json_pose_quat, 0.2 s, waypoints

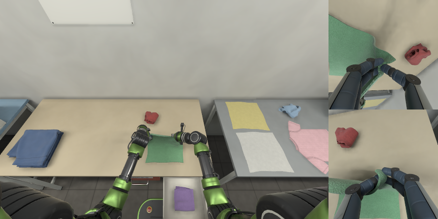R 553 -95 914, 55 7 -83, 3 -100 -7, 0, tips 0 -5 141, 12 6 144, -12 6 144. L 554 106 914, 32 -20 -93, 91 35 24, 0, tips 0 2 140, 12 -7 144, -12 -9 145. Base. Head 0 52. Camera 108 0 1762, 62 0 -78, 0 -100 0
{"right": {"position": [0.553, -0.095, 0.914], "rotation": [0.037, -0.957, -0.004, -0.288], "gripper": 0.000, "thumb": [0.000, -0.005, 0.141], "index": [0.012, 0.006, 0.144], "middle": [-0.012, 0.006, 0.144]}, "left": {"position": [0.554, 0.106, 0.914], "rotation": [0.192, 0.571, 0.798, 0.012], "gripper": 0.000, "thumb": [0.000, 0.002, 0.140], "index": [0.012, -0.007, 0.144], "middle": [-0.012, -0.009, 0.145]}, "base": [0.000, 0.000, 0.000], "head": [0.001, 0.900]}

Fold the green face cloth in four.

{"right": {"position": [0.573, -0.096, 0.892], "rotation": [0.039, -0.965, -0.007, -0.258], "thumb": [0.000, 0.014, 0.130], "index": [0.012, -0.010, 0.136], "middle": [-0.012, -0.010, 0.136]}, "left": {"position": [0.574, 0.106, 0.892], "rotation": [0.173, 0.576, 0.799, 0.008], "thumb": [0.000, -0.014, 0.130], "index": [0.012, 0.009, 0.136], "middle": [-0.012, 0.010, 0.135]}, "head": [0.004, 0.901]}
